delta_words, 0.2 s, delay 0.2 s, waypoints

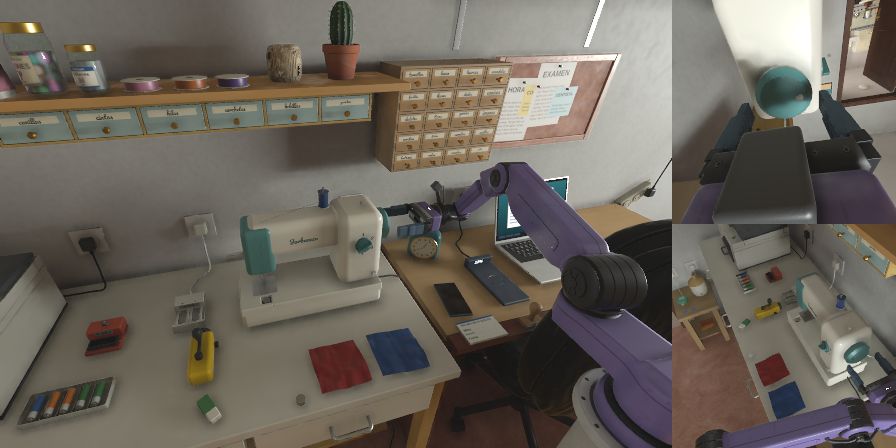R 164 479 790, -96 0 -27, 27 0 -96, 94. Camera 699, 0 53 85, 100 0 0

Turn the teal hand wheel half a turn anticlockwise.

R left 26 down 1 near 7 ccw 1
